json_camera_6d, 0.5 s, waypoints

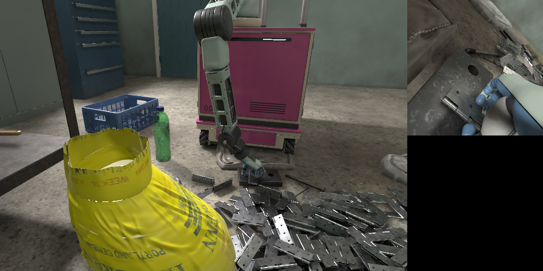R 209 181 1088, -1 93 37, 98 8 -18, 19, tips 13 17 90, 14 61 91, 5 37 62, -8 34 55, -18 33 49. Camera 599, 0 -93 -38
{"arm": {"position": [0.209, 0.181, 1.088], "rotation": [0.194, -0.364, 0.911, 0.981, 0.079, -0.177], "gripper": 0.019, "thumb": [0.013, 0.017, 0.090], "index": [0.014, 0.061, 0.091], "middle": [0.005, 0.037, 0.062], "ring": [-0.008, 0.034, 0.055], "little": [-0.018, 0.033, 0.049]}}

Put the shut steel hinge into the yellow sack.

{"arm": {"position": [0.208, 0.178, 1.087], "rotation": [0.195, -0.364, 0.911, 0.981, 0.083, -0.176], "gripper": 0.004, "thumb": [0.014, 0.020, 0.090], "index": [0.014, 0.056, 0.090], "middle": [0.005, 0.037, 0.057], "ring": [-0.008, 0.035, 0.050], "little": [-0.018, 0.034, 0.046]}}
